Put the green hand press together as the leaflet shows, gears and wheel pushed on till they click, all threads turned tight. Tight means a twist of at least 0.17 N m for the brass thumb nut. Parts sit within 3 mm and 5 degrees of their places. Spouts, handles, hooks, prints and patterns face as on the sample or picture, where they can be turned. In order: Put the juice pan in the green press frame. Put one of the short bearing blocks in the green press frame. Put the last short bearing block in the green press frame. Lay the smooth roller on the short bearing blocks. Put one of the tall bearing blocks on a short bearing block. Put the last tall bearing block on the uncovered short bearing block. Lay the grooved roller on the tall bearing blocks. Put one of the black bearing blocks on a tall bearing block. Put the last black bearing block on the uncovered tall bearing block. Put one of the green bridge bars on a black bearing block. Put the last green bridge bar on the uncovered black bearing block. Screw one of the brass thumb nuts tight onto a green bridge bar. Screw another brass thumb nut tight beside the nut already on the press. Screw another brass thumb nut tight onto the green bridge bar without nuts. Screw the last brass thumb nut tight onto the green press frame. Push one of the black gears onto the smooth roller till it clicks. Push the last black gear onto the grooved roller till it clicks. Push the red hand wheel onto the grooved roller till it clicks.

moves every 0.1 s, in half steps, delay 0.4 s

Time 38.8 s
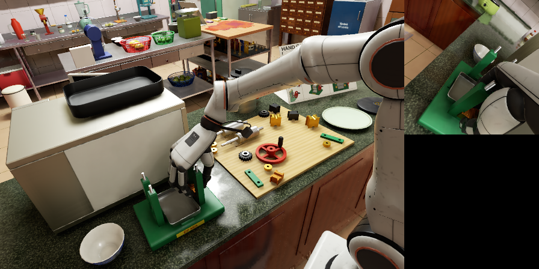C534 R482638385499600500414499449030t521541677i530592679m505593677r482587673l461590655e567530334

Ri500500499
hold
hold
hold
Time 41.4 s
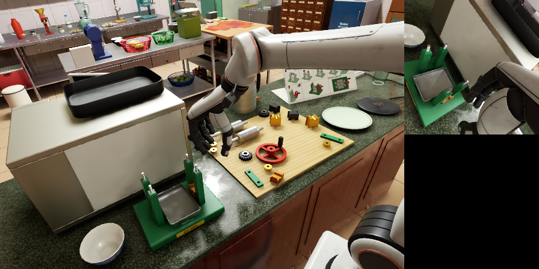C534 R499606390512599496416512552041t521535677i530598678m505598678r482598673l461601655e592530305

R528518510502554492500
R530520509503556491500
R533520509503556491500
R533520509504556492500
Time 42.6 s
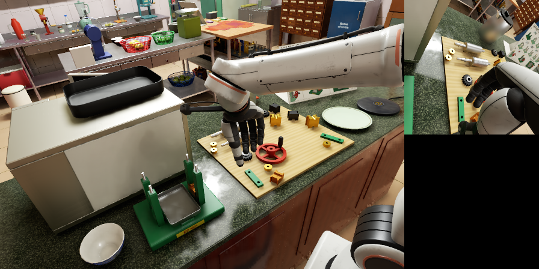C534 R518617395512598485523512597041t521535677i530598678m505598678r482598673l461601655e590529311

R533518507506558494500
R533520507506558494500
R533520507504556495500
R533520507504558495500
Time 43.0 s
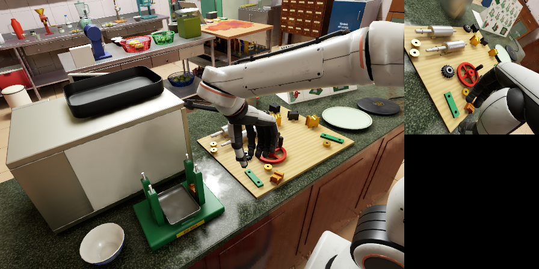C534 R525621396507598484562508578041t521535677i530598678m505598678r482598673l461601655e583528316

R533520507505558497500
R533520507507558496500
R532518505507556496500
R533518507507558496500
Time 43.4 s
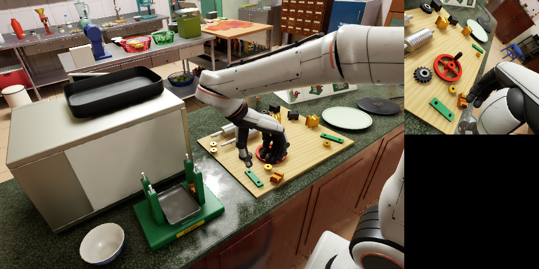C534 R531625398503599486589503545041t521535677i530598678m505598678r482598673l461601655e576528321

R533518507505558497500
R532520505505556497500
R533520507508556497500
R532520505508556497500
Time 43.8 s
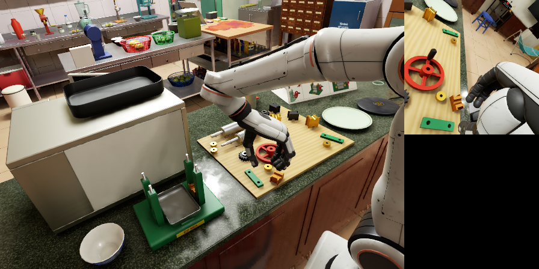C534 R538629400500600491600500502041t521535677i530598678m505598678r482598673l461601655e571529328

R529520504506552498500
R525518505503542498500
R514510503503524498500
R506504501502508499500
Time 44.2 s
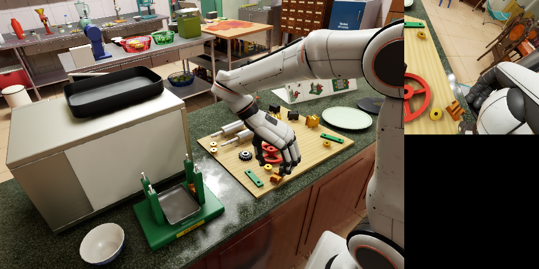C534 R545634401499600496592500460041t521535677i530598678m505598678r482598673l461601655e568530334

hold
hold
R502506499500504500500
R504512499500508500500
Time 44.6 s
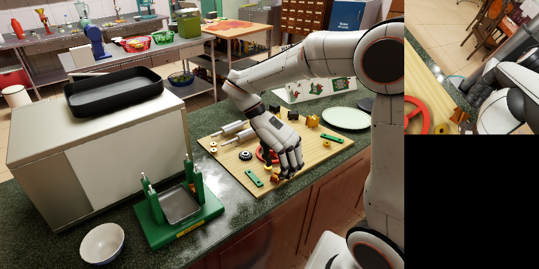C534 R549637402500600500578500437041t521535677i530598678m505598678r482598673l461601655e568531338

R504510499500506500500
hold
R502498499
hold
R502500499
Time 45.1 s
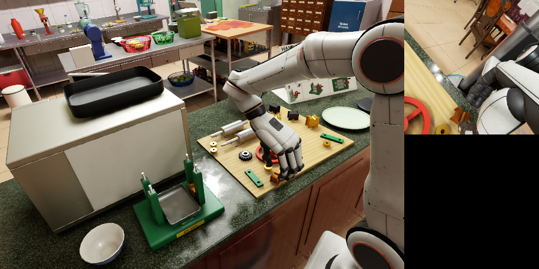C534 R550638402500600500576500435041t521535677i530598678m505598678r482598673l461601655e567531339

R502508499503500501500
R502516499
R502526499
R500534500
R500530500
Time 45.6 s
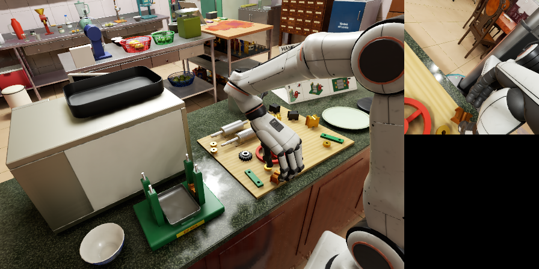C534 R550639402500600500576500435041t521535677i530598678m505598678r482598673l461601655e567531339

R502518499
R502506499
hold
hold
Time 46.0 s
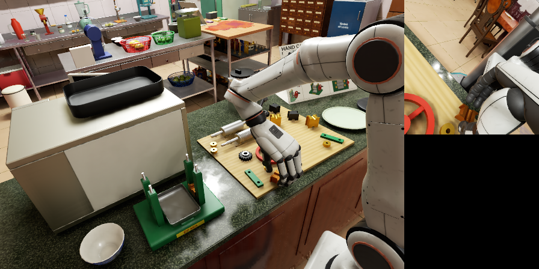C534 R550645402500600501576500435041t521535677i530598678m505598678r482598673l461601655e566532341

Rt500505500i500497500m500496500r500495500l500495500
hold
Rt500505500i500497500m500496500r500495500l500495500
Rt500504500i500497500m500496500r500494500l500495500
Rt500504500i500497500m500496500l500495500
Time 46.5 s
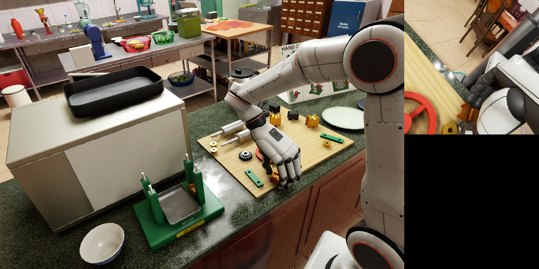C534 R550647403500600501576501435041t521535677i530597678m505598678r482598673l461601655e566532342

Rt500504500i500497500m500496500r500494500l501495500
Rt500499500i500497500m500496500r500494500l501495500
Ri500497500m500501500r500494500l500495500
Rt500504499i500501500m501500500r500501500l499500500
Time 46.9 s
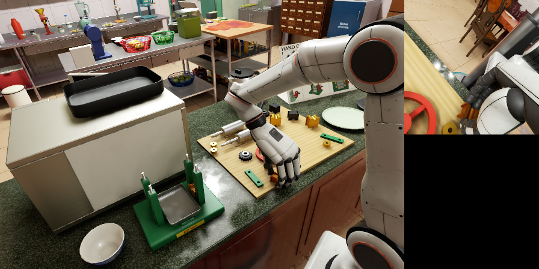C534 R550647402500600501576501435030t521541677i530593678m505592678r482590673l460593655e566532342

Rt501512497i500499499m500499499l500502500
Rt501517496i500495499m500496499
Rt501515496i500492498m500495498
Rm500494498
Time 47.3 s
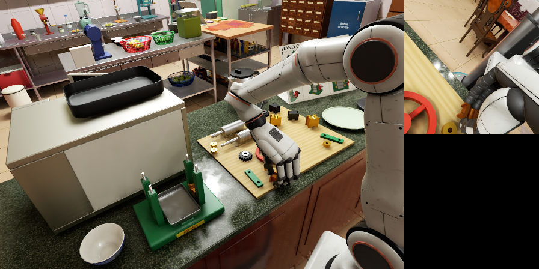C534 R550647402500600501576501435028t521541677i530590678m505590678r482583673l461587655e566532342

Ri499491498r500499500l500499500
hold
hold
R502482499
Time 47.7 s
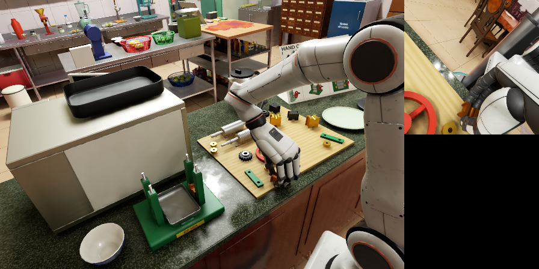C534 R550647402500600501576501435024t522546676i530591678m506591678r482586673l461589655e566532342

R499462498
R493430493501496502500
R482408483502492499500
R460410462502484499500
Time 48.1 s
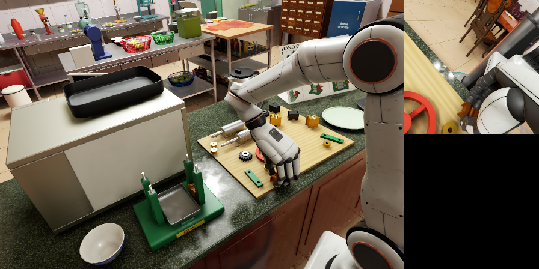C534 R550647402500600501576500435024t522546676i529591678m505590678r482586673l461588655e566532342

R437426441499474498500
R422442430499466498500
R417456426500464500500
R413468424498464501500
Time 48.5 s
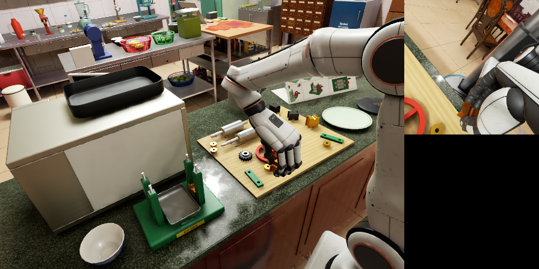C534 R547631400500600502578501438024t522546676i529591678m505590678r482585673l461588655e569530335

R408470424497462499500
R404472432497462499500t499513496i500491497
R399472443498462501500
R391470453498460501500
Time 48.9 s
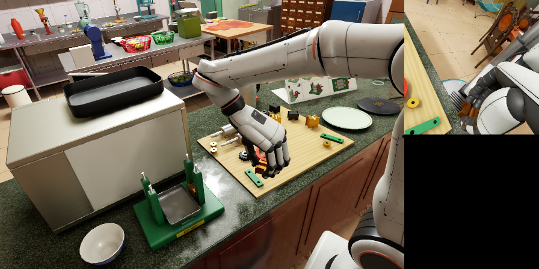C534 R530619385500600502591501459024t522546676i529591678m505590678r482585673l461588655e571528326

R387470465498458501500
R386472478497460502500
R384470489498460504500
R384470499499462503500
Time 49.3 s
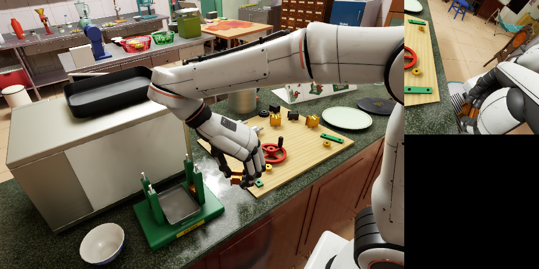C534 R509613372501600502599499487024t520545676i529590677m505590678r482585673l461588655e567529325

R386472507499462503500
R389474510499464503500
R396476510499466503500t502514496i500493498
R407480509501470504500
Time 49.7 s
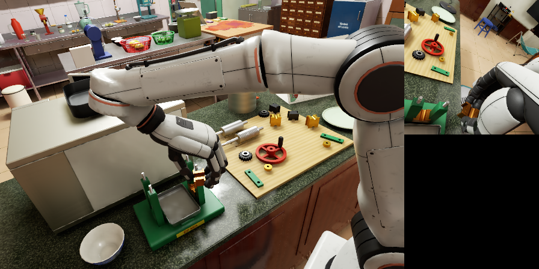C534 R484607367501600501599499516024t520545676i530590677m505590678r482585673l461588655e552532327

R426488509501474504500
R451496506501482504500
R473504503501490504500
R489502502
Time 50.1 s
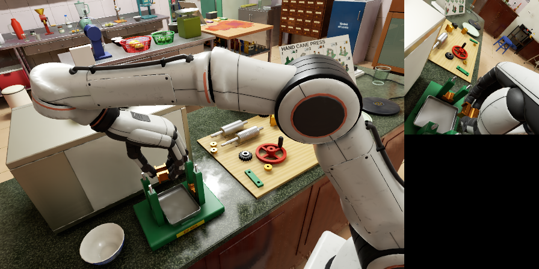C534 R459602369501600500590499543024t521545676i530590677m505590678r482585673l461588655e531543329

hold
hold
hold
hold
